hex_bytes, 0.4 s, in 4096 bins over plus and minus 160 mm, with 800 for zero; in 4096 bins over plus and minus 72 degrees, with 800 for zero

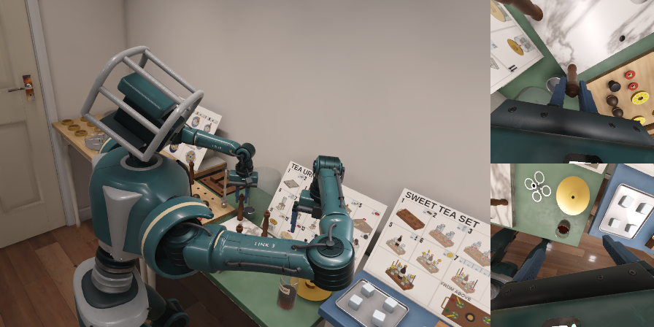R 242 622 819, 0 100 1, 96 0 -29, 110. L 43 782 1219, -1 100 0, -100 -1 2, 23. Base. Camera 907, 3 45 89, 100 -7 0

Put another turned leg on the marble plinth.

80080080080080080000080180480F80C804800964800800800
